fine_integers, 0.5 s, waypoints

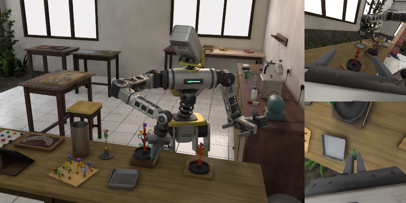R 433 -276 930, -4 -22 -97, -16 96 -21, 10. L 380 145 1016, 30 -95 -9, -96 -30 0, 110. Base. Camera 1675 -481 1649, -93 14 -33, 14 99 2
43275,-27599,93010,2441,-30514,3329,968,37963,14517,101646,15044,-11071,13725,11000,0,0,0

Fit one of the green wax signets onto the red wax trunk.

44013,-8900,92509,7674,-27484,2130,777,37965,14537,101649,15038,-11069,13726,11000,-7,-4,0
